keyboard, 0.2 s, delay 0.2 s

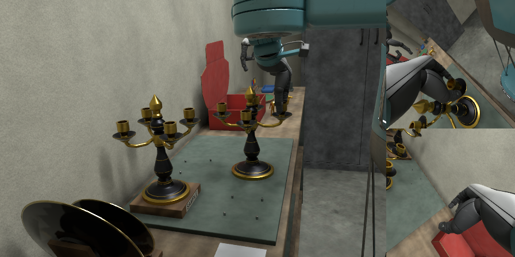R 196 144 1109, 0 100 0, -100 0 1, 28, tips 15 17 124, 15 76 125, 6 44 74. L 207 208 803, -1 100 0, -45 -1 -89, 17, tips 16 -25 124, 15 -69 125, 6 -43 66. Camera 408, -2 30 95, 100 8 0

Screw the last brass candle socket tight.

L> d1 f1 s1 q17 middle 0 0 2
